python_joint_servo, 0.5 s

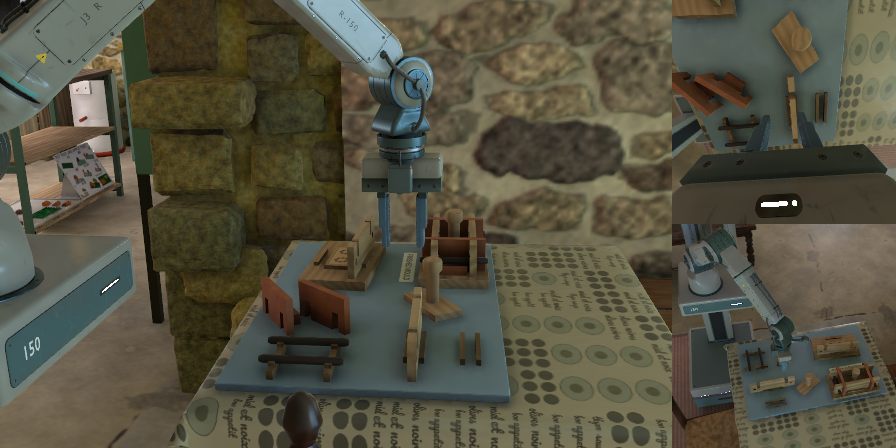R joints -20 43 15 90 -13 48 -52, 556 296 897, 1 0 -100, 100 1 1, 38. Torso joints 523. Camera 651 -784 1249, -17 94 -29, 99 17 -3
arm.servo_j([-0.342, 0.750, 0.253, 1.572, -0.221, 0.832, -0.900])
arm.gripper.move(0.038)
torso.move(0.523)

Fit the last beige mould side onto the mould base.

arm.servo_j([-0.262, 0.847, 0.235, 1.603, -0.257, 0.707, -0.977])
